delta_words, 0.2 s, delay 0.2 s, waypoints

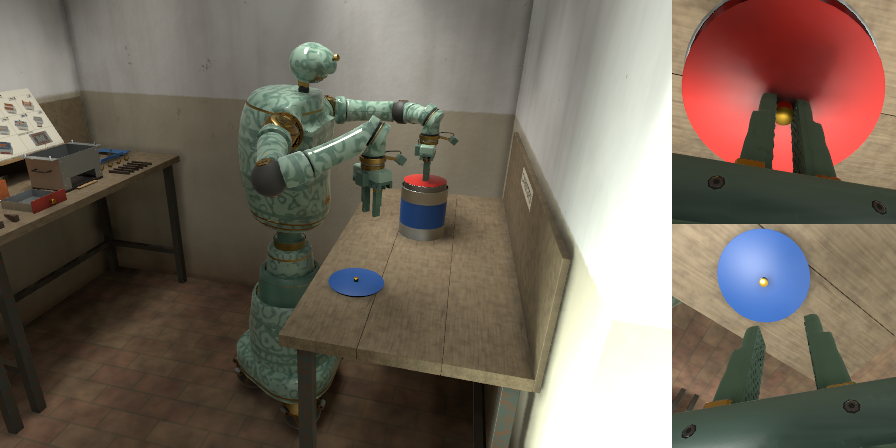R 101 471 1199, 1 100 0, 58 0 -82, 33. L 326 503 1607, 0 100 -1, -27 -1 -96, 14. Base. Camera 1537, 0 39 92, 100 -1 0

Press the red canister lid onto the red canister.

R left 1 up 1 away 1 cw 1 L down 28 away 2 tipright 1 close 14 B500500500
